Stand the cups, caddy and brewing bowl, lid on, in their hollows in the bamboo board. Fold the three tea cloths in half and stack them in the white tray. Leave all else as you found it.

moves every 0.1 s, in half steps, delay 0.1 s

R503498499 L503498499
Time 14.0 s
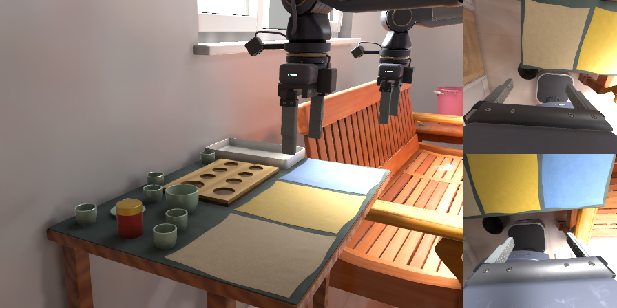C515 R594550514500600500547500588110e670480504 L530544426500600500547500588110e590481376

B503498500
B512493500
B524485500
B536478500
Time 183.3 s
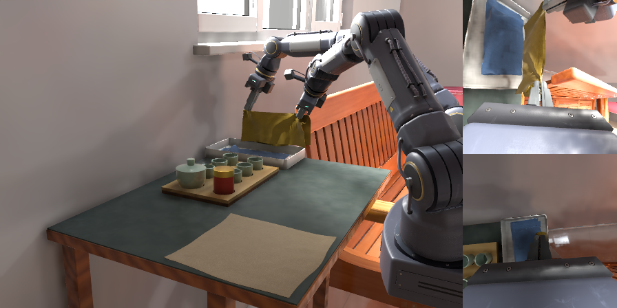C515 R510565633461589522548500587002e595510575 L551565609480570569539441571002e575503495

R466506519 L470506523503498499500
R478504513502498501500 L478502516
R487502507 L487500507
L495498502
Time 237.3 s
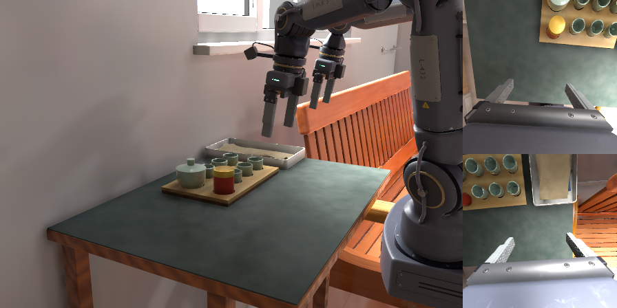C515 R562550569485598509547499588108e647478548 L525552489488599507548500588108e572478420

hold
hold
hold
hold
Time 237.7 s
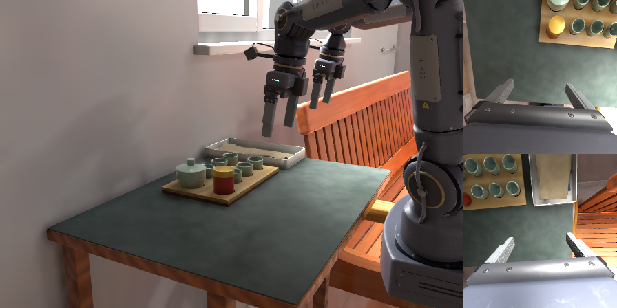C515 R562550569485598509547499588108e647478548 L525552489488599507548500588108e572478420

hold
hold
hold
hold
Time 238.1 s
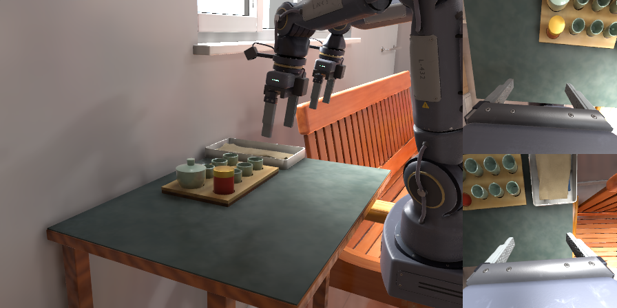C515 R562550569485598509547499588108e647478548 L525552489488599507548500588108e572478420

done
